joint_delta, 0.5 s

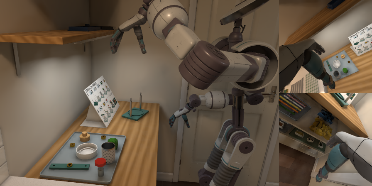R joints -40 20 15 132 13 -55 13, 231 -385 752, -9 -6 -99, 99 -14 -8, 119, tips 21 -14 152, 30 130 154, 6 130 155. L joints 106 53 -63 117 77 -101 58, 589 204 1430, 0 0 -100, -100 0 0, 119, tips 21 14 152, 30 -130 154, 6 -130 154. Torso joints 565. Base. Camera 454 1233 1555, 7 -95 -31, -100 -8 3

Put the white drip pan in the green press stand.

R500500501501500500500500t500500500i500500500m500500500 L381523469496390613469500 B500500500
